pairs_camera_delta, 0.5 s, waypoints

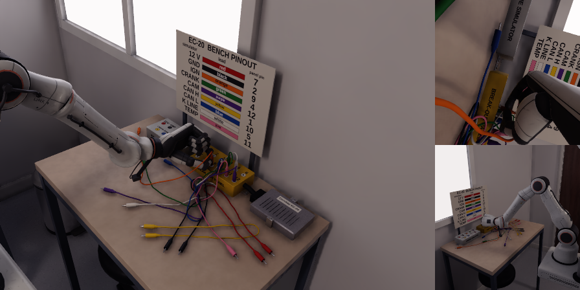R -13 50 1176, 90 41 12, 18 -62 77, 0, tips 23 53 155, 26 77 158, 9 64 89, -15 61 80, -31 59 73. Base. Camera 778, 6 -82 -57

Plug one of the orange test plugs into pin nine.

position x=+5 y=-11 z=-8 rotation rx=-2.4 ry=-5.9 rz=+4.7 grip=+3 thumb thumb_x=+1 thumb_y=-5 thumb_z=-1 index index_x=-1 index_y=+7 index_z=-1 middle middle_x=+0 middle_y=-3 middle_z=+15 ring ring_x=+1 ring_y=-4 ring_z=+11 little little_x=+1 little_y=-3 little_z=+9 | base forward=+0 left=+0 turn_left=+0.0
